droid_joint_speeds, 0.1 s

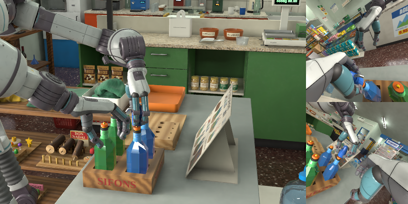R joints 41 105 -64 129 2 -9 83, 481 -446 255, 30 10 -95, 89 32 32, 49, tips 22 23 153, 30 93 154, 6 93 154. L joints 78 10 -78 97 63 -63 8, 567 -283 256, 1 0 -100, -27 96 -1, 31, tips 22 -32 153, 33 -82 154, 8 -83 154. Torso joints 554. Camera 538 -1570 743, 6 95 -32, 100 -6 1

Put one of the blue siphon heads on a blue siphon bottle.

[0.00, 0.00, 0.00, 0.00, 0.00, 0.00, 0.00, 0.58, 0.000, 0.000, 0.000, 0.000, 0.000, 0.000, 0.000, 0.000, 0.000, -0.02, 0.02, -0.01, 0.00, 0.02, 0.02, -0.06, 0.87, 0.000, 0.000, 0.000, 0.000, 0.000, 0.000, 0.000, 0.000, 0.000, 0.000]
